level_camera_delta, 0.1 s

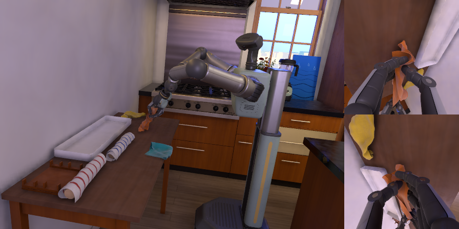R -70 420 1664, -48 87 -9, 87 45 -19, 0, tips 0 -7 145, 23 -5 144, 0 8 150, -23 -1 146. L -93 424 1505, -45 86 22, -88 -47 4, 0, tips 0 8 145, 23 5 144, 0 -9 149, -23 -23 145. Base. Camera 545, 2 27 96, 100 -8 0

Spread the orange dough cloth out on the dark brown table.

R517518499500501500501t500511495i500500500m500486494r500496497 L516518497500500500500t500490494i500500500m500513494r500500500 B500500500
